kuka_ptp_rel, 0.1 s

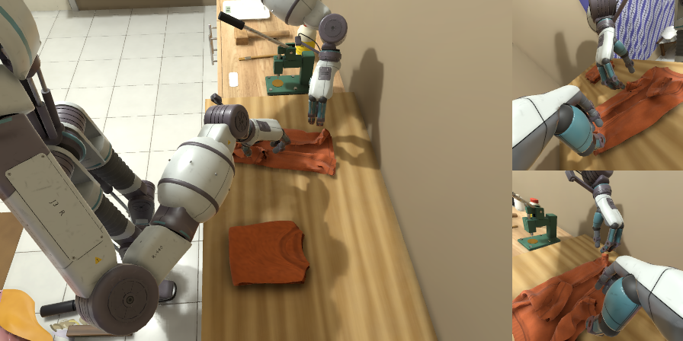R joints 36 39 -62 120 21 -66 58, 504 -2 68, -6 20 -98, 96 27 -1, 60, tips 21 17 153, 30 98 155, 6 98 154. L joints 80 36 -99 74 127 -55 -86, 678 99 90, 1 -9 -100, 23 97 -9, 14, tips 21 -41 153, 30 -76 154, 6 -76 154. Torso joints 568. Base. Camera 438 -731 922, 4 60 -80, 100 -7 0

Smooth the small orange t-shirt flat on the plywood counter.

R: PTP_REL {A1 -0.38, A2 -0.18, A3 -0.14, A4 -0.60, A5 -0.46, A6 0.60, A7 -0.05}
R: GRIP(60.1)
L: GRIP(14.4)
